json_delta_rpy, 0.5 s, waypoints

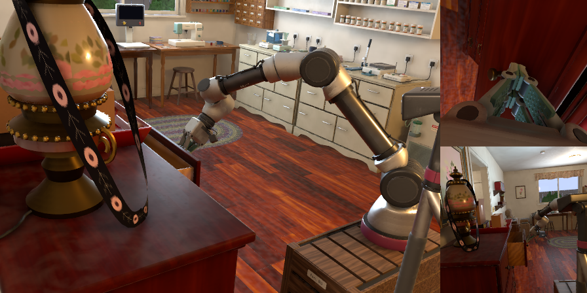R 807 395 999, 0 66 -75, 0 75 66, 0. Camera -382 1047 1579, 76 -53 -36, -55 -83 6

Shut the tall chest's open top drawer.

{"arm": {"position": {"x": 0.4, "y": 112.3, "z": -2.5}, "rotation": {"roll": 6.4, "pitch": -0.6, "yaw": -0.3}}}
